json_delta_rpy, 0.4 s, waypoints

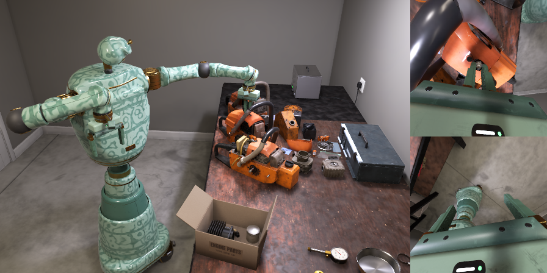R 400 -251 1214, 0 0 -100, 0 -100 0, 110. L 438 587 1090, 0 1 -100, -97 -24 0, 13. Camera 1455 -810 1897, -60 63 -49, 72 69 -1

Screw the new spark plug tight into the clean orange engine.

{"right": {"position": {"x": 0.2, "y": -0.2, "z": -0.1}, "rotation": {"roll": 0.0, "pitch": -0.1, "yaw": 0.0}}, "left": {"position": {"x": 0.1, "y": -0.1, "z": -1.1}, "rotation": {"roll": 0.1, "pitch": -0.5, "yaw": 50.7}}}
